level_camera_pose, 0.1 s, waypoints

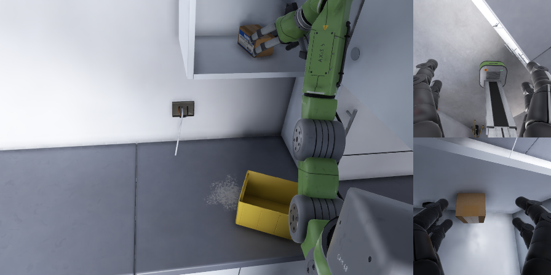R 207 382 879, -30 71 63, -90 0 -43, 100, tips 18 -58 147, 18 58 147, -18 58 147, -18 -58 147. L -456 526 288, 0 100 0, 59 0 81, 126, tips 18 74 147, 18 -74 147, -18 -74 147, -18 74 147. Camera 943, 4 65 76, 100 -6 0
R552596470470571563410500457100t500500500i500500500m500500500r500500500 L386632322500600500559500581126t500500500i500500500m500500500r500500500

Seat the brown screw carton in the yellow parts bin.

R552596471
